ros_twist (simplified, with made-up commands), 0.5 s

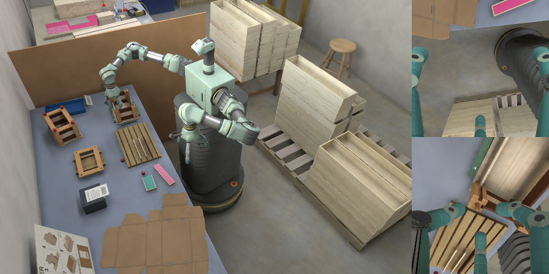R 495 -370 156, -1 1 -100, -98 21 1, 49, tips 0 -32 147, 28 16 146, -28 17 146. L 382 354 319, 0 0 -100, 24 -97 0, 142, tips 0 82 147, 71 -41 147, -71 -41 147. Base. Camera 911 1228 1444, -40 -57 -72, -82 58 0

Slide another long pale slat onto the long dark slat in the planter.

right_twist: {linear: {x: 0.023, y: 0.230, z: -0.036}, angular: {x: -0.01, y: 0.00, z: 0.03}}
right_gripper: {position: 0.049}
right_thumb: {thumb_x: 0.000, thumb_y: 0.000, thumb_z: 0.000}
right_index: {index_x: 0.000, index_y: 0.000, index_z: 0.000}
right_middle: {middle_x: 0.000, middle_y: 0.000, middle_z: 0.000}
left_twist: {linear: {x: 0.000, y: 0.001, z: 0.000}, angular: {x: 0.00, y: 0.00, z: 0.00}}
left_gripper: {position: 0.142}
left_thumb: {thumb_x: 0.000, thumb_y: 0.000, thumb_z: 0.000}
left_index: {index_x: 0.000, index_y: 0.000, index_z: 0.000}
left_middle: {middle_x: 0.000, middle_y: 0.000, middle_z: 0.000}
cmd_vel: {linear: {x: 0.000, y: 0.000}, angular: {z: 0.000}}
